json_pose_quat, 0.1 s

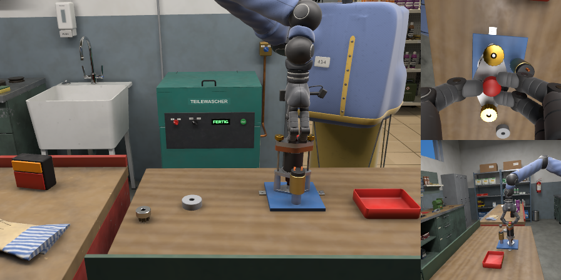R 666 45 181, 0 0 -100, 84 54 1, 15, tips 0 -21 157, 15 17 159, -15 15 159. Base. Camera 1693 437 578, -78 -53 -34, -56 83 -2
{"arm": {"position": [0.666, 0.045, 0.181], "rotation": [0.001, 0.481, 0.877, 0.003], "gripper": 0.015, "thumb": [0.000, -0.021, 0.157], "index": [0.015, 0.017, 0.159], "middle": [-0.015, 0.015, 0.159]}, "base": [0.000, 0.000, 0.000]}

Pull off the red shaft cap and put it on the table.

{"arm": {"position": [0.666, 0.045, 0.185], "gripper": 0.000, "thumb": [0.000, -0.001, 0.145], "index": [0.015, -0.001, 0.150], "middle": [-0.015, -0.002, 0.150]}}
